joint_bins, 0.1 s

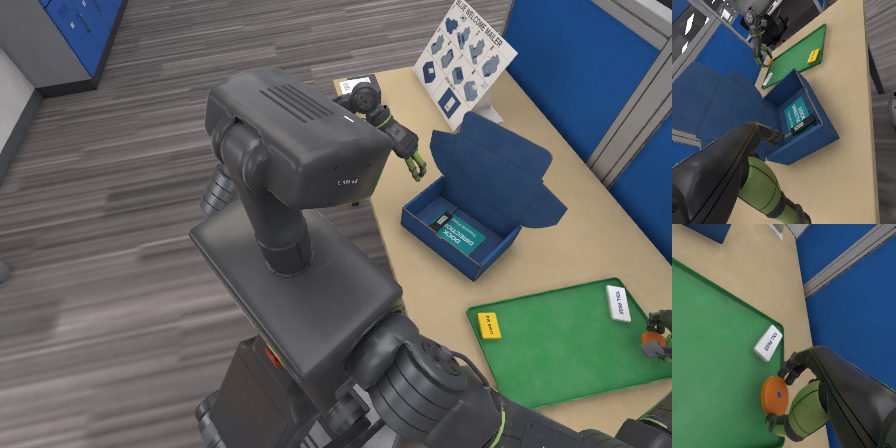R joints 41 52 -27 59 79 -58 -55, 574 -487 832, 12 -15 -98, 82 58 2, 48, tips 15 13 124, 24 77 125, 6 74 125, -9 41 59, -21 40 54. L joints 43 44 -31 99 82 -81 -49, 494 202 927, 17 1 -99, -17 98 -2, 96, tips 15 12 123, 23 -106 124, 6 -106 125, -10 -40 66, -22 -39 60. Torso joints 413. Base. Camera -75 -252 1664, 34 48 -81, 75 -66 -7

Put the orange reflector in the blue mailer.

128 129 128 130 128 127 129 87 128 128 128 128 128 128 128 128 128 128 128 128 128 128 128 128 128 128 128 128 128 128 255 128 128 128 128 128 128 128 128 128 128 128 128 128 128 128 128 128 128 128
